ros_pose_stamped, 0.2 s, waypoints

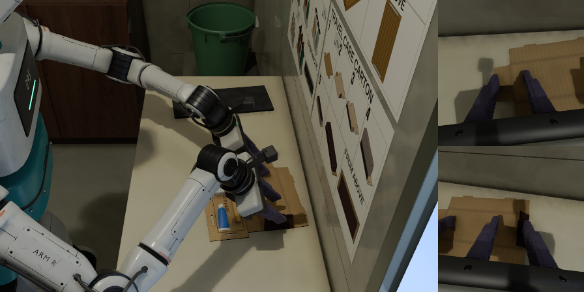R 626 -115 44, 58 19 -80, -3 -97 -25, 45. L 636 60 19, 58 -2 -81, -3 -100 0, 45. Base. Camera 356 -807 853, 14 75 -65, 98 -18 1
right_pose: {position: {x: 0.6262, y: -0.1148, z: 0.0444}, orientation: {x: -0.946, y: 0.052, z: -0.298, w: 0.115}}
right_gripper: {position: 0.0451}
left_pose: {position: {x: 0.6357, y: 0.0596, z: 0.0188}, orientation: {x: 0.951, y: -0.016, z: 0.307, w: 0.004}}
left_gripper: {position: 0.0447}
base: {forward: 0.0000, left: 0.0000, turn_left: 0.000}

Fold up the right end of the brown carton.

right_pose: {position: {x: 0.6273, y: -0.1009, z: 0.0390}, orientation: {x: -0.937, y: 0.068, z: -0.299, w: 0.169}}
right_gripper: {position: 0.0448}
left_pose: {position: {x: 0.6358, y: 0.0599, z: 0.0060}, orientation: {x: 0.954, y: -0.016, z: 0.300, w: 0.003}}
left_gripper: {position: 0.0450}
base: {forward: 0.0000, left: 0.0001, turn_left: 0.000}
